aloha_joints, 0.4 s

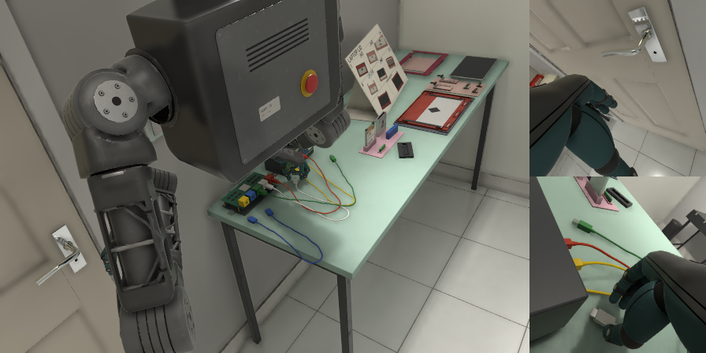R joints 0 12 2 68 -15 -94 136, 323 -450 33, 2 -3 -100, -74 -68 0, 28, tips 15 25 124, 23 68 125, 7 69 125, -10 40 66. L joints -30 21 -31 134 -36 -97 87, 262 215 237, 0 0 -100, -58 -82 1, 96, tips 15 12 123, 21 -106 124, 4 -106 125, -13 -107 122. Torso joints 624. Base. Camera -534 493 949, 60 -56 -58, -74 -65 -14
[-0.528, 0.367, -0.536, 2.333, -0.636, -1.690, 1.511, 1.00, 0.015, 0.012, 0.123, 0.021, -0.106, 0.124, 0.004, -0.106, 0.125, -0.013, -0.107, 0.122, 0.000, 0.214, 0.033, 1.190, -0.267, -1.633, 2.371, 0.30, 0.015, 0.025, 0.124, 0.023, 0.068, 0.125, 0.007, 0.069, 0.125, -0.010, 0.040, 0.066, 0.624, 0.000, 0.000, 0.000]

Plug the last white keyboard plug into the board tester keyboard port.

[-0.527, 0.367, -0.536, 2.333, -0.636, -1.690, 1.511, 1.00, 0.015, 0.012, 0.123, 0.021, -0.106, 0.124, 0.004, -0.106, 0.125, -0.013, -0.107, 0.122, 0.028, 0.206, 0.028, 1.106, -0.276, -1.577, 2.390, 0.30, 0.015, 0.025, 0.124, 0.023, 0.068, 0.125, 0.007, 0.069, 0.125, -0.010, 0.041, 0.066, 0.624, 0.000, 0.000, 0.001]
